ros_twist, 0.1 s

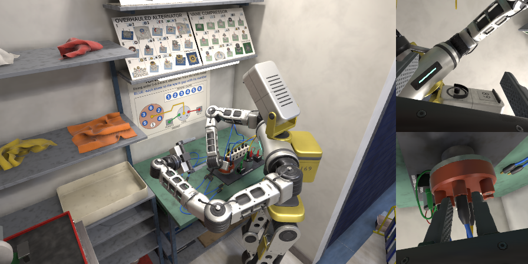R 251 -257 111, -31 -70 -64, 91 -41 1, 26. L 388 37 413, -69 -71 -13, 41 -53 74, 110. Base. Camera 342 911 1043, 4 -86 -52, -100 -5 -1

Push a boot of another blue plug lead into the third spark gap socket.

right_twist: {linear: {x: 0.049, y: 0.101, z: 0.060}, angular: {x: 0.00, y: 0.00, z: 0.00}}
right_gripper: {position: 0.026}
left_twist: {linear: {x: 0.000, y: 0.000, z: 0.000}, angular: {x: 0.00, y: 0.00, z: 0.00}}
left_gripper: {position: 0.110}
cmd_vel: {linear: {x: 0.000, y: 0.000}, angular: {z: 0.00}}
